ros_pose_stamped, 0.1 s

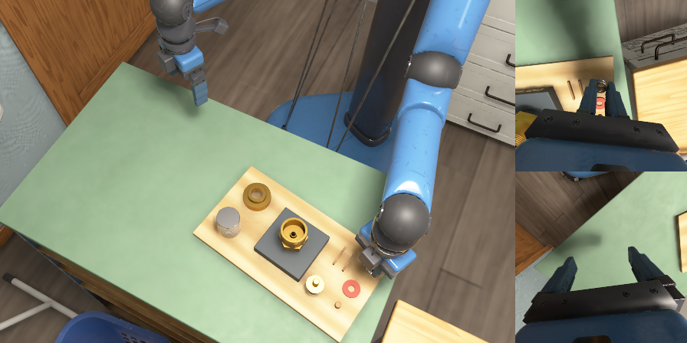R 544 -39 121, 0 0 -100, 0 100 0, 94. L 466 489 47, 0 0 -100, 0 100 0, 19. Camera 813 594 957, -28 -39 -88, -81 59 0
right_pose: {position: {x: 0.5437, y: -0.0386, z: 0.1213}, orientation: {x: 0.000, y: -1.000, z: 0.000, w: 0.000}}
right_gripper: {position: 0.0940}
left_pose: {position: {x: 0.4657, y: 0.4887, z: 0.0470}, orientation: {x: 0.000, y: 1.000, z: 0.002, w: 0.001}}
left_gripper: {position: 0.0192}

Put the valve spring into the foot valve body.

left_pose: {position: {x: 0.4763, y: 0.4742, z: 0.0717}, orientation: {x: 0.001, y: 1.000, z: 0.002, w: 0.001}}
left_gripper: {position: 0.0138}
